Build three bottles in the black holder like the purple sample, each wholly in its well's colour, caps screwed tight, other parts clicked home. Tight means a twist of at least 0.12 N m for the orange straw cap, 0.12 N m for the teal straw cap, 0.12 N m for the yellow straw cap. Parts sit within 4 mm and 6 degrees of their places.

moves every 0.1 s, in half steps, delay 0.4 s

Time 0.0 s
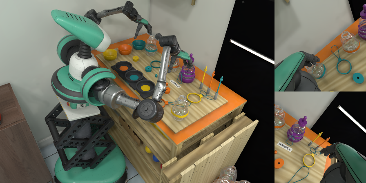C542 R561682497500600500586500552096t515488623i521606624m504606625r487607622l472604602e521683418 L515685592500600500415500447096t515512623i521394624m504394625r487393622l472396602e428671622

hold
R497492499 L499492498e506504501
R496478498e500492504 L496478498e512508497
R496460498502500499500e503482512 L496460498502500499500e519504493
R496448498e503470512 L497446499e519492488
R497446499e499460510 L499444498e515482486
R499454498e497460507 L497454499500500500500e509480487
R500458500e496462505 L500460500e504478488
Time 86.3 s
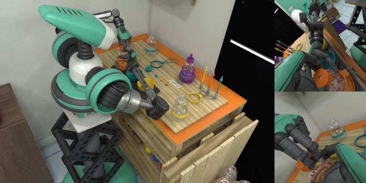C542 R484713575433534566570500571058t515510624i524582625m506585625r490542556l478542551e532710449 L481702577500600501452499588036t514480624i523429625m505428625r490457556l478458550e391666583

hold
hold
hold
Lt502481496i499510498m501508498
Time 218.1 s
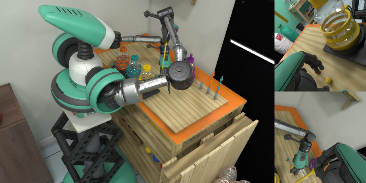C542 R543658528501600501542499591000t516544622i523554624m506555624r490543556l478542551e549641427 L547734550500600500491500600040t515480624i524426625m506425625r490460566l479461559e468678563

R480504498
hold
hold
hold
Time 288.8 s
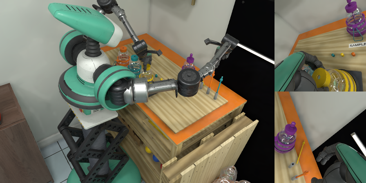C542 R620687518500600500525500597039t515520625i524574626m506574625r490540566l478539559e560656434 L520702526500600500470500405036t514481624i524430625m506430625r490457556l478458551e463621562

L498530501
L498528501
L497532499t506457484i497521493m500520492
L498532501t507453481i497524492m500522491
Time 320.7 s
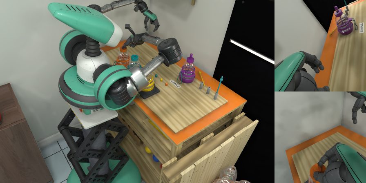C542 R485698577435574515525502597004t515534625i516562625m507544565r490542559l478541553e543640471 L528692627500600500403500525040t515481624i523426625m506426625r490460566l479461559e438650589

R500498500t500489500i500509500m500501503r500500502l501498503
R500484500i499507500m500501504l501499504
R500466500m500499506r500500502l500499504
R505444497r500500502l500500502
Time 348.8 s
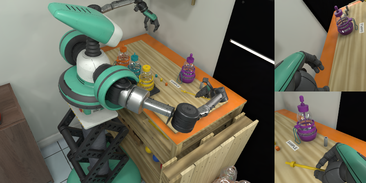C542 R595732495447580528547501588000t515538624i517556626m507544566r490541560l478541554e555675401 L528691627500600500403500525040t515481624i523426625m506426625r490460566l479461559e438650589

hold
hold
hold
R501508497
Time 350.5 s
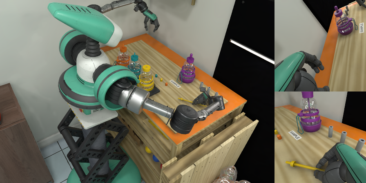C542 R594744494445579527543500590000t516538624i516556626m507544566r490541560l478541554e555680404 L528691627500600500403500525040t515481624i523426625m506426625r490460566l479461559e438650589

Rt500493500i500506499m500500501r500500501l500500501
Rt499486500i499510499m500500502r500500502l500498503
Rt499482500i499512500r500501503l500499504
Rt499484499i499508500m500500502r500501503l501499503
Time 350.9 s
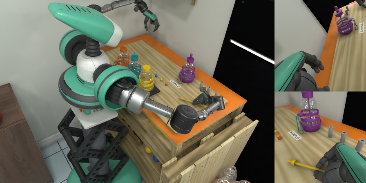C542 R594744495445579526543500590000t516537624i516558626m507544566r490541560l478541554e555680404 L528692627500600500403500525040t515481624i523426625m506426625r490460566l479461559e438650589

Rt499488499m500500502r500500502l501499502
Rm500500502r500500502l501500501
Rt499498500m500499504r500499501l500500502
Rt500501501m499500504r500499502
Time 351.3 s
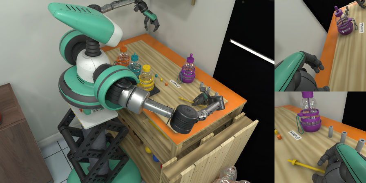C542 R594744495445579526543500590012t516528624i516565625m507544568r490541561l478540556e555680404 L528691627500600500403500525040t515481624i523426625m506426625r490460566l479461559e438650589

Rt500505501
Rt500505501
R498498501499500498500t500506500m500500501
R498490501497500495500t500502500
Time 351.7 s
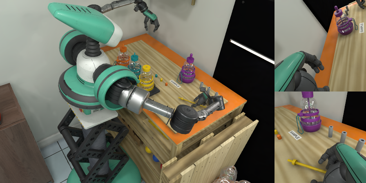C542 R594744494445579526543500590028t515514623i515571625m507543571r490541564l479539559e555680404 L528691627500600500403500525040t515481624i523426625m506426625r490460566l479461559e438650589

R498478501496500490500t500504499i501495499m500500499r500500499l501500499
R496466500494500487500t500505499i501494499m500500497r500500497l501500497
R494464502491500482500t500501500i500501500m500500501r500500501l501500500
R489472505488498477500t500501500i499500500m500500502r500500501l500500501
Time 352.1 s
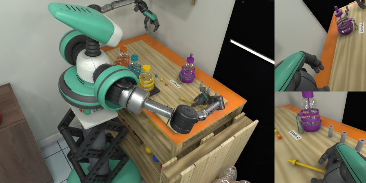C542 R594744494446580526543500590023t515519624i515572625m506543574r490541566l478539560e555680404 L528691627500600500403500525040t515481624i523426625m506426625r490460566l479461559e438650589

R484484505486498471500t499499501i499503501r500500502
R479492508485498469500
R479492508484498467500
R479492508483498466500
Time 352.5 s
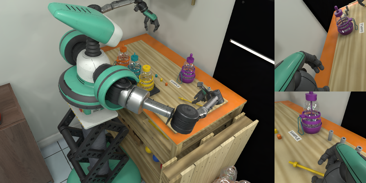C542 R593739495453585523543500590018t516523624i516568625m506543572r490540564l479539558e555676401 L528691627500600500403500525040t515481624i523426625m506426625r490460566l479461559e438650589

R479492508485498465500e500476496
R479494508485498465500e501476497
R479492508485498465500
R479494508483498466500
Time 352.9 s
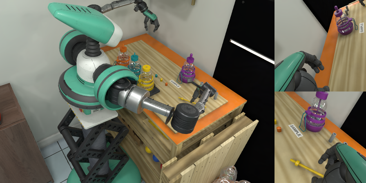C542 R590737496475596511542500591020t515522625i515571626m506543574r490540566l479539560e554671397 L528692627500600500403500525040t515481624i523426625m506426625r490460566l479461559e438650589

R479494508484498467500
R479498508486500466500
R479498508485500465500
R478502509485498465500
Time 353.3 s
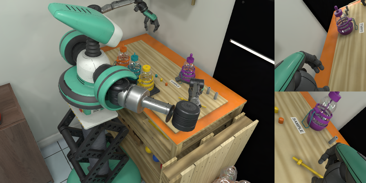C542 R587735497499600501541500591020t515522625i515571626m506543574r490540566l479539560e554667397 L528692627500600500403500525040t515481624i523426625m506426625r490460566l479461559e438650589

R476506510485498465500
R474510512485498465500
R476510510485498465500
R476510510485498465500
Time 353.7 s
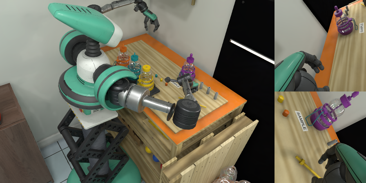C542 R584735498522597490540500591020t515522625i515571626m506543574r490540566l479539560e555666399 L528691627500600500403500525040t515481624i523426625m506426625r490460566l479461559e438650589

R476510510486500466500e514510548
R478508509487500468500e513504551
R481506507487498472500e509510544
R484506505492498479500e506510532
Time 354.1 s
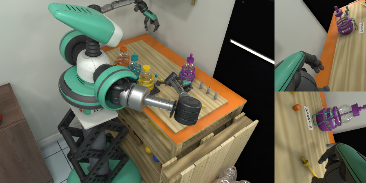C542 R580736500545587481539500592020t515522625i515571626m506543574r490540566l479539560e557668405 L528692627500600500403500525040t515481624i523426625m506426625r490460566l479461559e438650589

R488506503494500487500
hold
R498500501499500498500
hold
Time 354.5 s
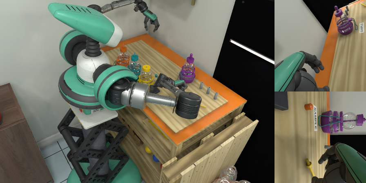C542 R576737502562574474538500593020t515522625i515571626m506543574r490540566l479539560e560670414 L528692627500600500403500525040t515481624i523426625m506426625r490460566l479461559e438650589

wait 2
R503506501500502500500t500504499i500497499
R505512504501504502500t501507499i501493499m500500498r500500498l500500498
R504518507501506502500t500502500i500498500m500501500r500499500l501500500
R503520505501504502500t500504499i500496499m500500499r500500499l500500499
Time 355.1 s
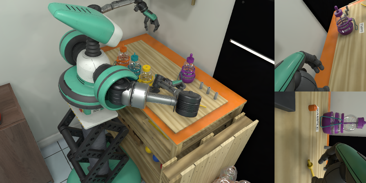C542 R575738502565571473538500592020t515522625i515571626m506543574r490540566l479539560e560671418 L528692627500600500403500525040t515481624i523426625m506426625r490460566l479461559e438650589

R502520503t500499500i499501500m500500501r500500501l500500501
R501516502m500500501
R500512500t500498501
R499508498
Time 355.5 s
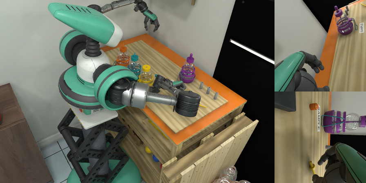C542 R576740503564571472540500591014t515526624i516567625m506543573r490540565l479539559e560672419 L528691627500600500403500525040t515481624i523426625m506426625r490460566l479461559e438650589

R499504498
hold
R500500500
hold
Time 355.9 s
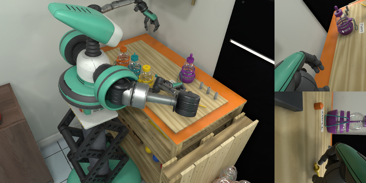C542 R576744503564572472541500591015t515525624i515568625m506543574r490540566l478539560e560674420 L528691627500600500403500525040t515481624i523426625m506426625r490460566l479461559e438650589

hold
R499500503t500506500i500496500
R498498504
Rt500506500i500496500
Rt500505500i500496500
R500500500t500505500i500496500
Rt500505500i500496500
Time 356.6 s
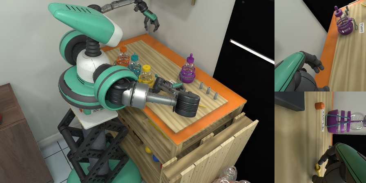C542 R576744503564572472541500591015t515525625i515568625m506543574r490540566l478539560e560674421 L528691627500600500403500525040t515481624i523426625m506426625r490460566l479461559e438650589

Rt500501500i500499500
Rt501504498i501496498m500500499r500500499l501500499
Rt501506498i501494498m500500497r500500497l501500497
Rt501507498
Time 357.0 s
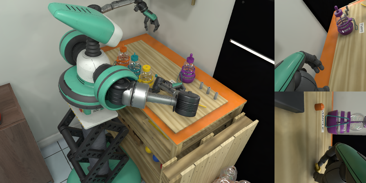C542 R576744504564572472541500591004t515534625i515563625m506543574r490540566l478539560e560674421 L528692627500600500403500525040t515481624i523426625m506426625r490460566l479461559e438650589

Rm500500497r500500497l500500497
Rm500500497r500500497
Rm500500497l500501498
R500496500501500502500
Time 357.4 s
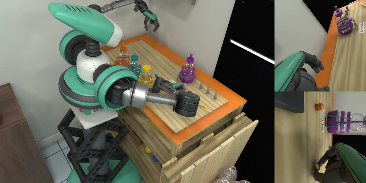C542 R576744504564572472541500591003t515535624i516562625m506544573r490540565l479539558e560674421 L528692627500600500403500525040t515481624i523426625m506426625r490460566l479461559e438650589

R500488500m500500497r500501498l500501498
R500476500500500504500
R499466498502500506500
R499460498504500510500e500474481
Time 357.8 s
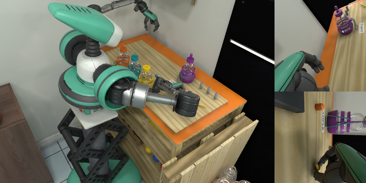C542 R576744504564572472541500591003t515535624i516562625m506544569r490540561l479540555e560674421 L528691627500600500403500525040t515481624i523426625m506426625r490460566l479461559e438650589

R499456498507498515500
R499456498509498518500
R499458498510498524500
R501456497513498528500
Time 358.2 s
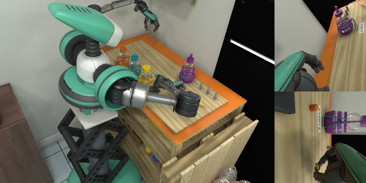C542 R576740504562574472541500591003t515535624i516562625m506544566r490541559l478541553e560672419 L528692627500600500403500525040t515481624i523426625m506426625r490460566l479461559e438650589

R499452498513496532500
R498450497513496532500
R499448498514496534500
R499448498514496534500
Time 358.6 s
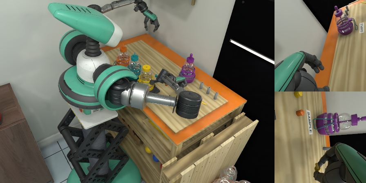C542 R575732504552582477540500592003t515535624i516562625m506544566r490541559l478541553e559667413 L528692627500600500403500525040t515481624i523426625m506426625r490460566l479461559e438650589

R499448498514496534500
R499450498514496534500
R499452498514496534500
R498454497512496535500e491486482
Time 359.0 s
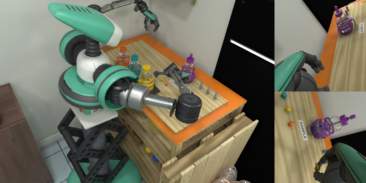C542 R574723504533593487538500593003t515535624i516562625m506544566r490541559l478541553e557664404 L528692627500600500403500525040t515481624i523426625m506426625r490460566l479461559e438650589

R496460498512496535500
R496466500512498535500
R494472499512498535500
R496474498512496535500
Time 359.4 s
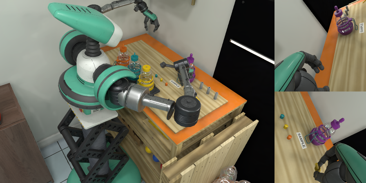C542 R573713504511599497535499594003t515535624i516562625m506544566r490541559l478541553e554662398 L528692627500600500403500525040t515481624i523426625m506426625r490460566l479461559e438650589

R496474498512496535500
R494476499512496535500
R496474500512496535500
R496476500511496536500
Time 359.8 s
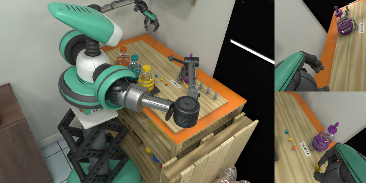C542 R571705504487599506533499594003t515535624i516562625m506544566r490541559l478541553e553661396 L528692627500600500403500525040t515481624i523426625m506426625r490460566l479461559e438650589

R496474500511496536500
R494476499512496535500
R496478498511496533500
R497482499508498528500
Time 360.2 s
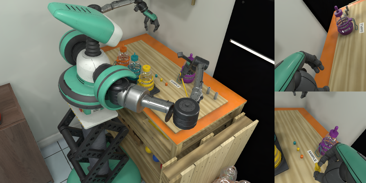C542 R570700504463592514531498595003t515535624i516562625m506544566r490541559l478541553e553662395 L528691627500600500403500525040t515481624i523426625m506426625r490460566l479461559e438650589

R497486499506498520500
R498492501505498511500
R498496501
hold
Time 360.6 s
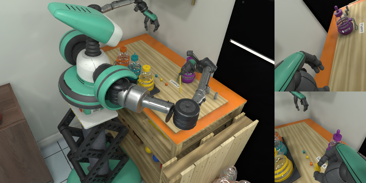C542 R568695504445581519529498596003t515535624i516562625m506544566r490541559l478541553e554664396 L528692627500600500403500525040t515481624i523426625m506426625r490460566l479461559e438650589

hold
hold
R494488502
R486472504
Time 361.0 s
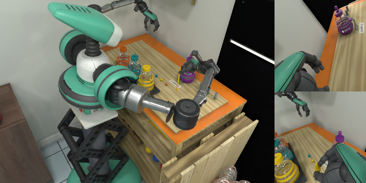C542 R567693505434573521528497596003t515535624i516562625m506544566r490541559l478541553e554665397 L528692627500600500403500525040t515481624i523426625m506426625r490460566l479461559e438650589

R478452507e501480502
R471440511498498501500
R466426514
R463418516500498500500
R462412515500498500500
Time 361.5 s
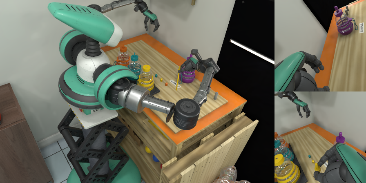C542 R567691505435573521528497596003t515535624i516562625m506544566r490541559l478541553e554665397 L528692627500600500403500525040t515481624i523426625m506426625r490460566l479461559e438650589

R460412516501496502500
R458414517e506468520
R457418518e504466521
R441438523500498500500e502468522
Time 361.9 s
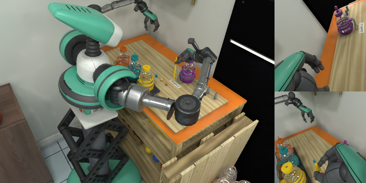C542 R560676508434573520527498596002t515535624i516562625m506544566r490541559l478541553e555660399 L528692627500600500403500525040t515481624i523426625m506426625r490460566l479461559e438650589

R427460530499496503500
R415484534499496503500
R415492537
R419500532500498500500
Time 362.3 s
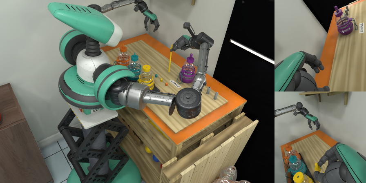C542 R552659511434572519526498597002t515535624i516562625m506544566r490541559l478541553e555654402 L528691627500600500403500525040t515481624i523426625m506426625r490460566l479461559e438650589

R425502528501496502500
R441508523e502490515
R457516518e501492513
R476516510e499494503
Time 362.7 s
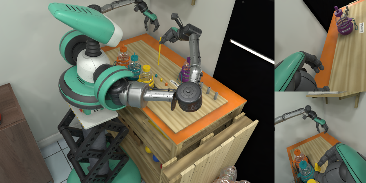C542 R538654517433572518524498597002t515535624i516562625m506544566r490541559l478541553e556651407 L528692627500600500403500525040t515481624i523426625m506426625r490460566l479461559e438650589

R487516506e501502502
R494508502
Rt502505499r500501500
hold
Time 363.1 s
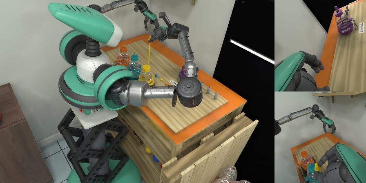C542 R524655523432571517522498598002t515535624i516562625m506544566r490541559l478541553e557649411 L528691627500600500403500525040t515481624i523426625m506426625r490460566l479461559e438650589

hold
R502506499502500499500
R502514499503500498500
R502518499
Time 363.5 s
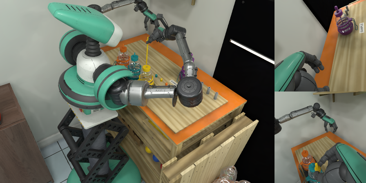C542 R522657524432571517522498598003t515535624i516562625m506544566r490541559l478541553e557649411 L528691627500600500403500525040t515481624i523426625m506426625r490460566l479461559e438650589

R502518499
R503514501
R501508502
R500504500t500506498
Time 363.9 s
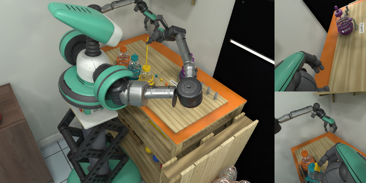C542 R522658524432571517522497598003t516535625i516562625m506544566r490542559l478541553e557650410 L528692627500600500403500525040t515481624i523426625m506426625r490460566l479461559e438650589

hold
hold
hold
R501500502
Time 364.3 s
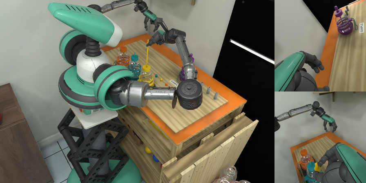C542 R522662524432572518522496598003t516535625i516562625m506544566r490542559l478541553e557651410 L528692627500600500403500525040t515481624i523426625m506426625r490460566l479461559e438650589

R503500505
hold
hold
hold
